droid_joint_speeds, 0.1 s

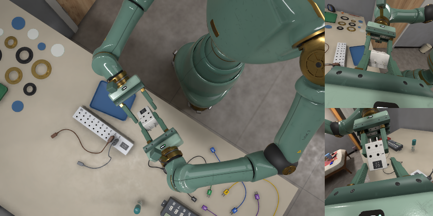R joints 56 -8 -58 38 -85 77 -109, 468 181 231, -27 92 -28, 96 25 -11, 66. L joints 22 44 -18 93 133 -83 -42, 462 212 259, 17 -91 -39, -97 -23 10, 45. Torso joints 429. Camera 432 246 994, -3 -8 -100, -93 36 0

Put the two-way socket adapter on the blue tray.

[0.00, 0.00, 0.00, -0.03, 0.00, 0.01, -0.02, 0.76, 0.00, 0.00, 0.00, 0.00, 0.00, 0.00, 0.00, 0.68, 0.000]
